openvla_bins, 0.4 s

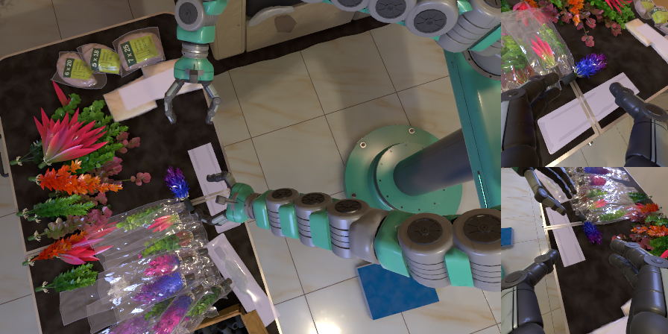R -147 -124 918, -13 89 43, -98 -3 -21, 72, tips 0 -45 146, 12 44 147, -12 44 147. L -108 74 937, -76 -9 65, 22 -97 11, 71, tips 0 45 146, 12 -43 147, -12 -43 147. Camera 1028, 0 -20 -98

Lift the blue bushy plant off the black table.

128 128 128 128 128 128 145 128 128 128 128 128 128 128 128 128 101 113 134 133 128 123 104 128 122 127 128 133 127 128 133 127
